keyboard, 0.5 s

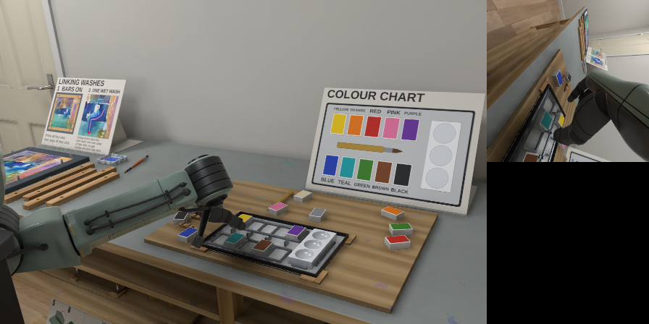R -79 457 917, 46 70 55, -75 -2 66, 47, tips 19 10 149, 19 101 150, 8 52 89, -13 48 79. Camera 1348, -3 33 94, 100 8 0

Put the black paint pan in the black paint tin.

> a32 r1 w33 k10 e15 j11 thumb 0 1 0
